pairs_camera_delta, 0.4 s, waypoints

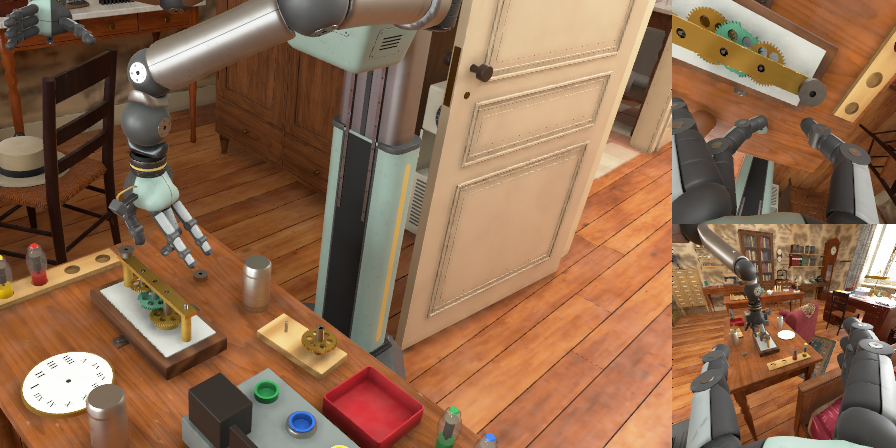R -577 -379 1331, 34 58 -74, -92 3 -39, 126, tips 0 -75 145, 23 74 147, 0 74 147, -23 74 147. L -327 33 1177, -11 84 53, -89 -32 33, 38, tips 0 29 145, 23 -103 129, 0 -27 147, -23 -102 129. Base. Camera 791, 10 -85 -52

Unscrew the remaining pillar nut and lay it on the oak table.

R: position x=+0 y=-1 z=+0 rotation rx=+0.0 ry=+0.0 rz=+0.1 | L: position x=-29 y=-17 z=-35 rotation rx=-4.2 ry=+32.5 rz=+20.6 grip=+1 thumb thumb_x=+0 thumb_y=+0 thumb_z=+0 index index_x=+0 index_y=+0 index_z=+0 middle middle_x=+0 middle_y=+0 middle_z=+0 ring ring_x=+0 ring_y=+0 ring_z=+0 | base forward=+0 left=+1 turn_left=+0.0
